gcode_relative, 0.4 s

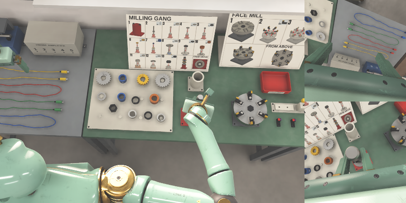R 387 -549 242, 60 -21 -77, -34 -94 0, 26. L 481 156 415, 0 0 -100, 0 100 0, 110. Base. Camera 11 -350 1301, 34 0 -94, -5 -100 -1

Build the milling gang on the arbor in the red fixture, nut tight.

T1 G91 G1 X0.7 Y0.1 Z-0.3 A-0.1 B0.1 C-4.6 S0.0
